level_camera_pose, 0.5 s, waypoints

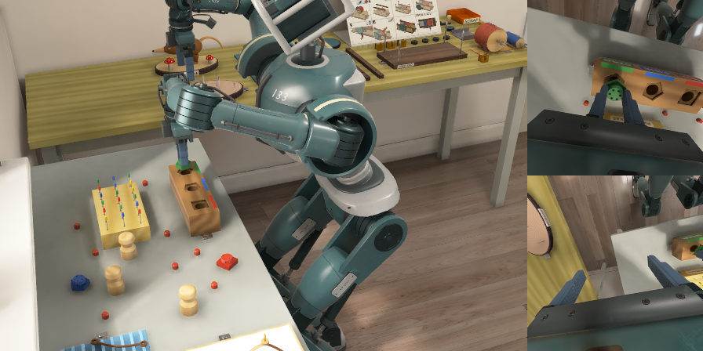R -245 731 1772, 0 100 0, 33 0 -95, 110. L -234 866 1487, 0 100 0, 29 0 -96, 26. Base. Camera 970, -1 53 85, 100 2 0
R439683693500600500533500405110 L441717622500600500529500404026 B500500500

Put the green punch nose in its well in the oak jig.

L442722623500600500529500404000
